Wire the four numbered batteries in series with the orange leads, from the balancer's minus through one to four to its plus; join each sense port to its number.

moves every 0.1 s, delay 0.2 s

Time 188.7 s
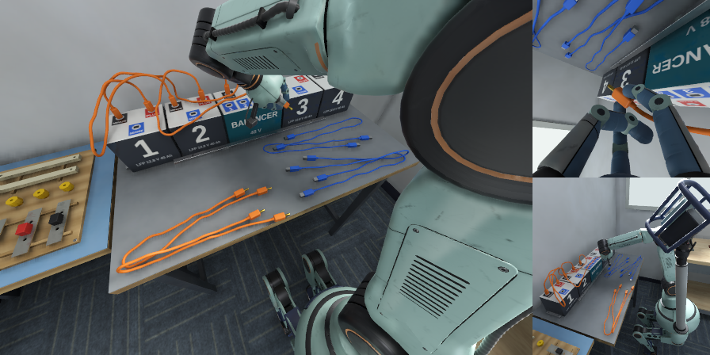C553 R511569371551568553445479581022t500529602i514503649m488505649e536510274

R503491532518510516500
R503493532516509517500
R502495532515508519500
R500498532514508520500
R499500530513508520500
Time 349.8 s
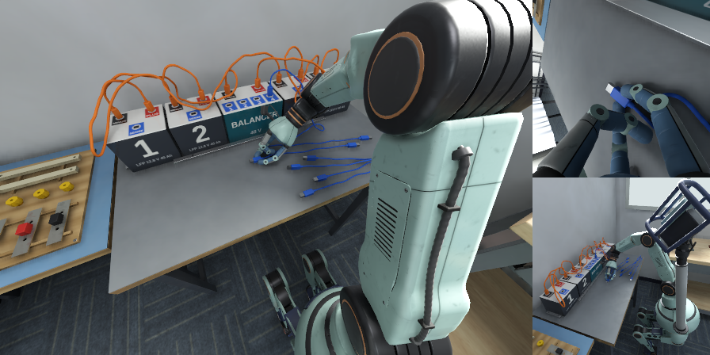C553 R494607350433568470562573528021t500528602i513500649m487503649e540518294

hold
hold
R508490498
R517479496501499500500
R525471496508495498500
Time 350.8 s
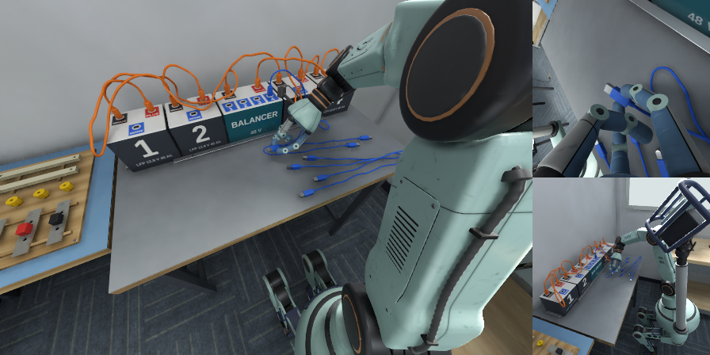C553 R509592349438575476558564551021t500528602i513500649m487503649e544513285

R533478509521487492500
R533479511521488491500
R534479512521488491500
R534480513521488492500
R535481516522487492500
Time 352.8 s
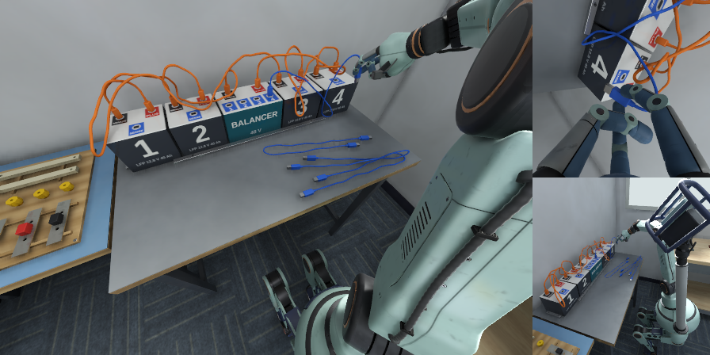C553 R573562402466564568480424562021t500528602i513500649m487503649e551511280

R482511536
R483509525
R490505512
hold
R499499500501500500500
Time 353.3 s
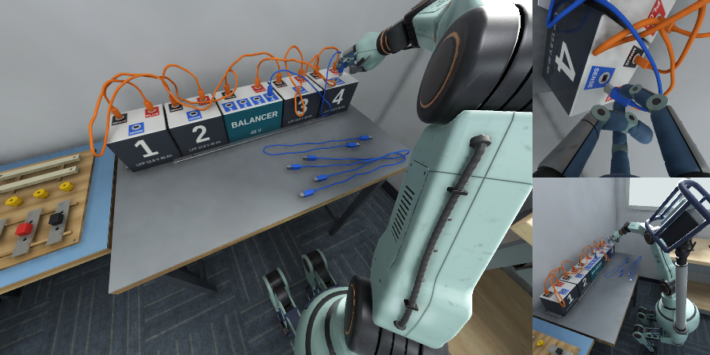C553 R565568421466564569479423561021t500528602i513499649m487504649e556519296

hold
hold
R500501499503502502500
R500503499506504505500
R499503498509506507500
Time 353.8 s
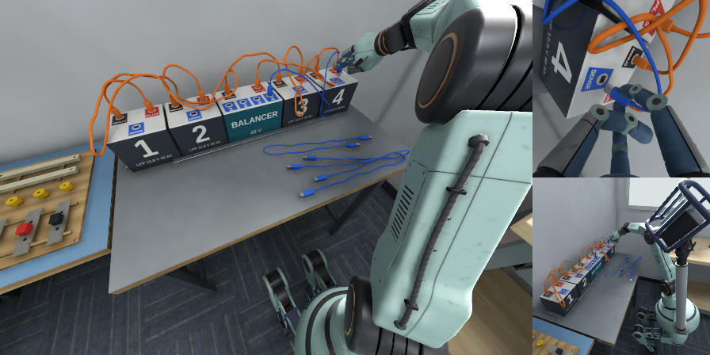C553 R565567422466563570480422560021t500528602i513499649m487504649e556520297

R499504498510507507500
R499503498509506506500
R500503499506505505500
R500501499503503503500
hold
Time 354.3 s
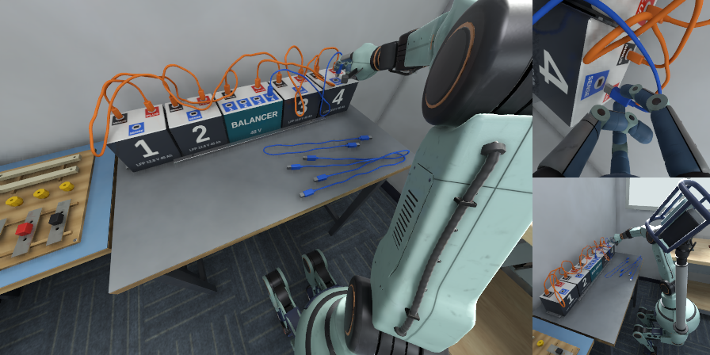C553 R565568421467548581494413549021t500528602i513499649m487504649e554516292

R500500500
hold
R501501500
R501504501500499499500
R501508502
R500508501
R500507500
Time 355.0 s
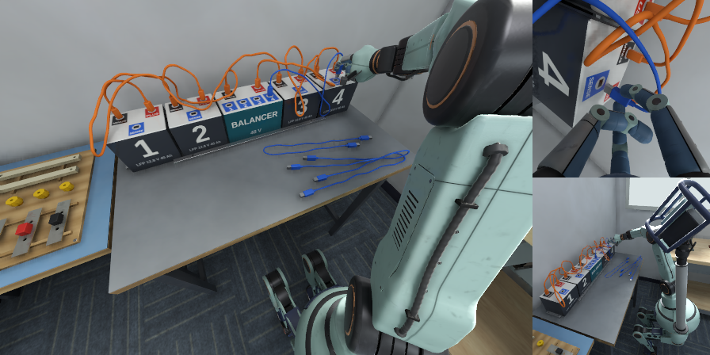C553 R565569421468545583497412547021t500528602i513499649m487504649e554516292

R500506500
R500505500
hold
R500502500500500500500
hold
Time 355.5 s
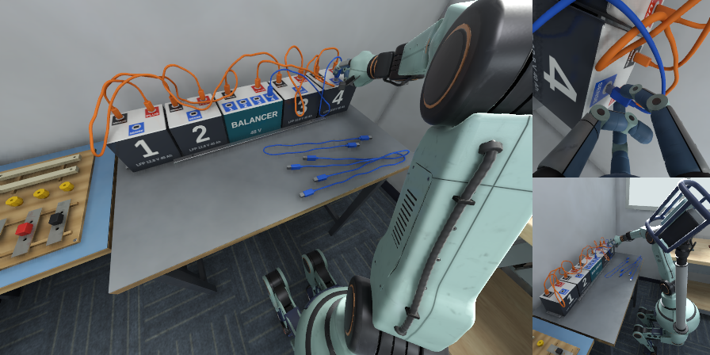C553 R565573421467545583497411546021t500528602i513500649m487504650e554517293

hold
R500504501
R500507501
R500508500
R501509500
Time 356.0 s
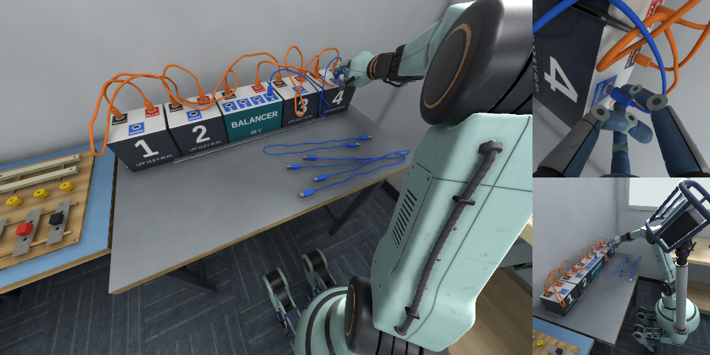C553 R565573422467544583497411546021t500528602i513500649m487505650e554517293

hold
hold
R500505502
hold
Ri502503499m498501499
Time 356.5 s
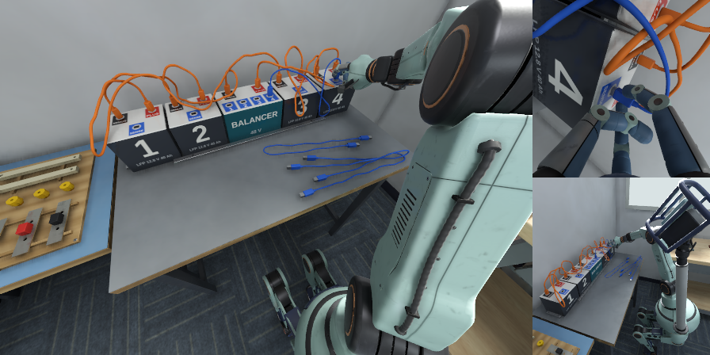C553 R565575421467544584497411546022t500528602i514502649m488508650e554517293

Ri513507500m489506500
Ri512506499m486507500
Ri514507500
Ri502503499m498501499
Ri496502499m504498498
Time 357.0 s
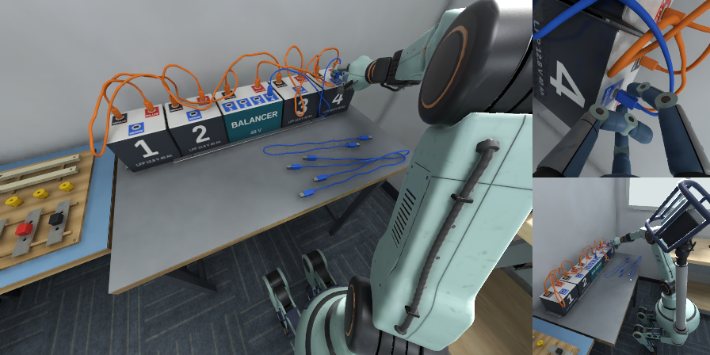C553 R565576421467545583497411546030t500528602i519506649m483511649e554517293

Ri493501499m505497498
Ri495500499m503498498
Ri497500499
hold
hold
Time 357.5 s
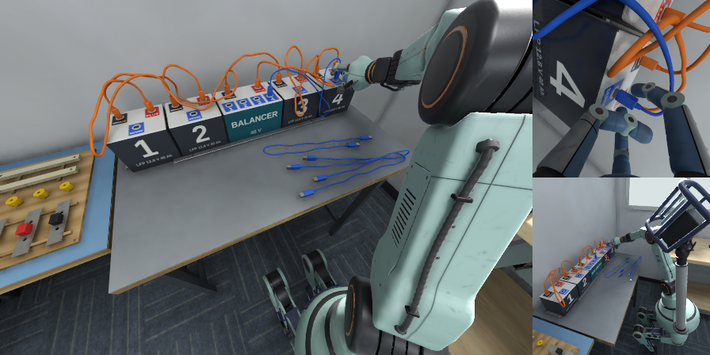C553 R565576421467545583497411546034t500528602i521511648m480512648e554517293

R499498500497500499500
R499496501493501497500
R499494502490501495500
R499492502488501495500
R498492502487502495500
R498492502486502494500
